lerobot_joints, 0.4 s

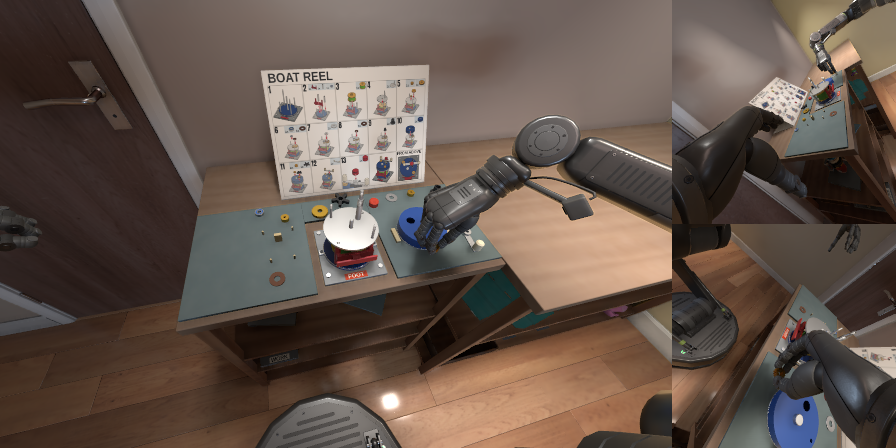R joints 104 79 -90 114 124 -74 -60, 381 -284 85, 0 0 -100, -2 100 0, 9, tips 15 34 125, 24 58 126, 6 59 125, -10 42 59, -22 41 54. L joints 88 100 -71 108 154 -62 -68, 388 344 186, 21 -45 -87, -37 78 -50, 96, tips 15 12 123, 21 -106 124, 4 -106 125, -13 -107 122, -28 -104 102. Torso joints 181. Base. Head -13 40. Camera 156 -19 460, 63 -17 -76, -22 -97 4
{"right_j1.pos": 103.8, "right_j2.pos": 79.4, "right_j3.pos": -89.5, "right_j4.pos": 113.7, "right_j5.pos": 124.0, "right_j6.pos": -74.1, "right_j7.pos": -60.1, "right_grip.pos": 10, "right_thumb_x.pos": 14.9, "right_thumb_y.pos": 34.0, "right_thumb_z.pos": 124.8, "right_index_x.pos": 23.6, "right_index_y.pos": 58.3, "right_index_z.pos": 125.8, "right_middle_x.pos": 6.4, "right_middle_y.pos": 58.7, "right_middle_z.pos": 125.5, "right_ring_x.pos": -10.4, "right_ring_y.pos": 41.6, "right_ring_z.pos": 58.8, "right_little_x.pos": -21.8, "right_little_y.pos": 40.5, "right_little_z.pos": 53.6, "left_j1.pos": 88.3, "left_j2.pos": 99.8, "left_j3.pos": -71.1, "left_j4.pos": 108.4, "left_j5.pos": 153.8, "left_j6.pos": -62.0, "left_j7.pos": -68.3, "left_grip.pos": 100, "left_thumb_x.pos": 15.1, "left_thumb_y.pos": 12.0, "left_thumb_z.pos": 123.1, "left_index_x.pos": 21.1, "left_index_y.pos": -105.7, "left_index_z.pos": 124.2, "left_middle_x.pos": 4.0, "left_middle_y.pos": -106.2, "left_middle_z.pos": 125.3, "left_ring_x.pos": -12.5, "left_ring_y.pos": -106.9, "left_ring_z.pos": 121.6, "left_little_x.pos": -28.1, "left_little_y.pos": -104.4, "left_little_z.pos": 102.2, "t1.pos": 181.3, "forward.pos": 0.0, "left.pos": 0.0, "turn_left.pos": 0.0, "pan.pos": -13.0, "tilt.pos": 40.0}

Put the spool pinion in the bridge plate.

{"right_j1.pos": 111.0, "right_j2.pos": 68.2, "right_j3.pos": -86.9, "right_j4.pos": 116.2, "right_j5.pos": 126.0, "right_j6.pos": -73.3, "right_j7.pos": -45.0, "right_grip.pos": 0, "right_thumb_x.pos": 15.1, "right_thumb_y.pos": 41.5, "right_thumb_z.pos": 122.7, "right_index_x.pos": 22.8, "right_index_y.pos": 54.2, "right_index_z.pos": 124.6, "right_middle_x.pos": 6.2, "right_middle_y.pos": 56.3, "right_middle_z.pos": 124.8, "right_ring_x.pos": -10.6, "right_ring_y.pos": 41.8, "right_ring_z.pos": 58.5, "right_little_x.pos": -21.2, "right_little_y.pos": 40.4, "right_little_z.pos": 54.3, "left_j1.pos": 88.3, "left_j2.pos": 99.8, "left_j3.pos": -71.1, "left_j4.pos": 108.4, "left_j5.pos": 153.8, "left_j6.pos": -62.0, "left_j7.pos": -68.3, "left_grip.pos": 100, "left_thumb_x.pos": 15.1, "left_thumb_y.pos": 12.0, "left_thumb_z.pos": 123.1, "left_index_x.pos": 21.1, "left_index_y.pos": -105.7, "left_index_z.pos": 124.2, "left_middle_x.pos": 4.0, "left_middle_y.pos": -106.2, "left_middle_z.pos": 125.3, "left_ring_x.pos": -12.5, "left_ring_y.pos": -106.9, "left_ring_z.pos": 121.6, "left_little_x.pos": -28.1, "left_little_y.pos": -104.4, "left_little_z.pos": 102.2, "t1.pos": 181.4, "forward.pos": 0.0, "left.pos": 0.0, "turn_left.pos": 0.0, "pan.pos": -13.2, "tilt.pos": 39.9}
